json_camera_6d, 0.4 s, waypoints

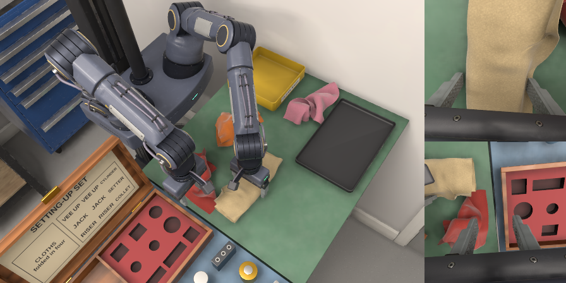R -57 138 1024, 11 55 83, -62 69 -37, 50. L 118 136 1194, 10 55 83, -78 -47 41, 93. Camera 1091, -10 -55 -83
{"right": {"position": [-0.057, 0.138, 1.024], "rotation": [0.778, 0.475, -0.412, -0.619, 0.690, -0.375], "gripper": 0.050}, "left": {"position": [0.118, 0.136, 1.194], "rotation": [-0.616, 0.689, -0.382, -0.781, -0.473, 0.407], "gripper": 0.093}}

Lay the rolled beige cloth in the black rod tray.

{"right": {"position": [-0.057, 0.138, 1.024], "rotation": [0.777, 0.473, -0.414, -0.620, 0.690, -0.374], "gripper": 0.050}, "left": {"position": [0.118, 0.136, 1.193], "rotation": [-0.616, 0.688, -0.383, -0.781, -0.472, 0.409], "gripper": 0.082}}
